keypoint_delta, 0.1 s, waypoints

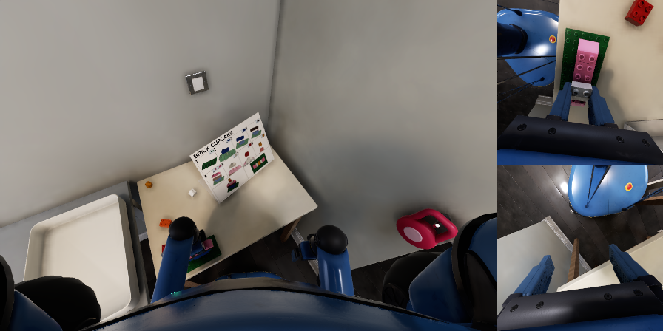R 213 735 126, 0 100 0, -100 0 -6, 94. L -197 798 172, 0 100 0, -45 0 89, 30. Base. Camera 904, 0 82 58, 100 0 0

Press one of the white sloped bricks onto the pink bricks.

R500500500 L500502500513500474486500528 B500500500
